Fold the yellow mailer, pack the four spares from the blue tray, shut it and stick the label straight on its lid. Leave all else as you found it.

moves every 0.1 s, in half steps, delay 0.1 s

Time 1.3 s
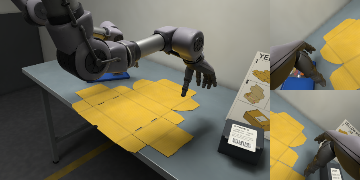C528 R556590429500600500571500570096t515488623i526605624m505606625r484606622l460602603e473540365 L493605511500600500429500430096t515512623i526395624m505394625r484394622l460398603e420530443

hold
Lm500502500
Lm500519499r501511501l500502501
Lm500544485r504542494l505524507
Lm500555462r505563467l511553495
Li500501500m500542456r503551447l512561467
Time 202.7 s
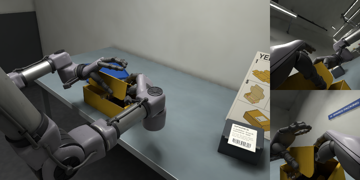C528 R494593440439536571537434565004t513537624i521554623m505558623r488560622l469560609e463581332 L485585433588537470466593515096t514516621i526396625m505394626r484393622l461401605e377584399

R494510498 L500500502
R492516496502500498500t511529486i500493498l500496499 L500510502t497494502
R488524492508500492500 L500520502500498500500
R488528490512500488500 L500526500t498495501
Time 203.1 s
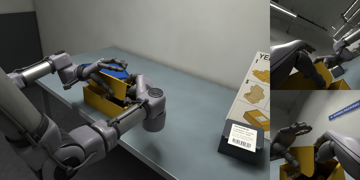C528 R494594440441536572534430563005t514537624i521555623m505558624r488560622l469560609e463581331 L485588433588538470465593515096t514512623i526396625m505394626r484393622l461401605e376584399

R488528492514500488500 L498522500
R490526494514500488500 L496512500502500498500
R490526494512500488500 L496502498
R492524496510500490500 L496496498
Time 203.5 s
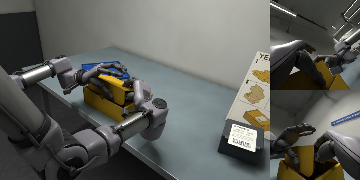C528 R493598438444533576526419553004t515537624i521555624m505558624r488560622l469560609e465581331 L484591432588538470465593515096t515512623i526396625m505394626r484393622l461400604e376584399

R492520496506500494500 L492494496
R494514498 L478486492t498496501
L464474494502500500500
L454446524504502510500t499499501
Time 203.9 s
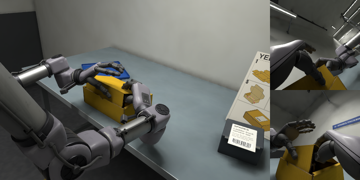C528 R493599438445531578523416550004t515537624i521556624m505558624r488560622l469560609e466580332 L480588430588538471465592515096t513509623i526396625m505394626r484393622l461400604e372585396

L460426556506504524500t501503500
L498444572512506542500t502504499
L540482570514506550500
L546510550508502534500
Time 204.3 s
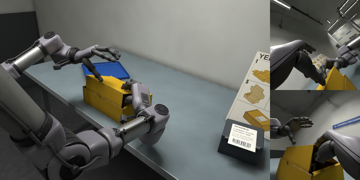C528 R492599438445531578523416550005t515537624i521556624m505558624r488560622l469559609e466580332 L479579444573562471443578524096t515511623i526396625m505394626r484393622l461400604e377583408

L526520528504500514500
L504518510
L500506502
hold
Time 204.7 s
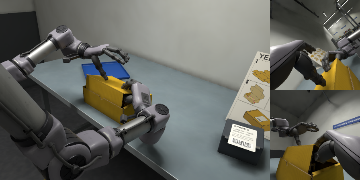C528 R492599438445531578523416550005t516537624i521556624m505558624r488560622l469559609e466580332 L482582448569567472438574525096t515512623i526396625m505394626r484393622l461400604e381581411

hold
Rt508528486r500496499
hold
hold
hold
hold
hold
hold
hold
hold
hold
Rt507528487r500495498l501497499
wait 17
Ri500493497m500491496r500496499l502497499
R498500500500500500500
Rl502497499
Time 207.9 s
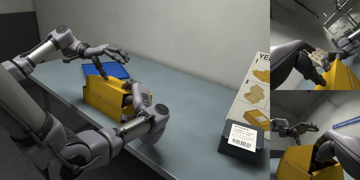C528 R492599438446531578522416549004t515538624i521556624m505558624r488560622l469559609e466580332 L482582448569567472438574525096t515512623i526396625m505394626r484393622l461399604e381581411

Rl502498499
Rr500496498l502498500
R500500500500500500500l502498500
Rt507527487l502498499
Rr500497499l502497499
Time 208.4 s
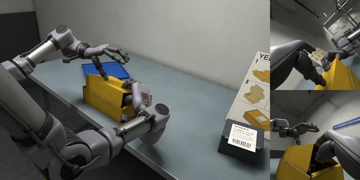C528 R492599438446531578521415549004t515538624i521556624m505558624r488559621l470558609e466580332 L482582448569567472438574525096t515512623i526396625m505394626r484393622l461399604e381581411

Rr500497499l502498499
Rr500497499l502499500
Rt504516494i500496499m500495498r500498499l501499500 L496504500
Rt500501500i500499500m500499500r500499500l500499500 L488508502500502500500
Rt500499500i500501500m500501500r500501500l500501500 L486510504
R498502500
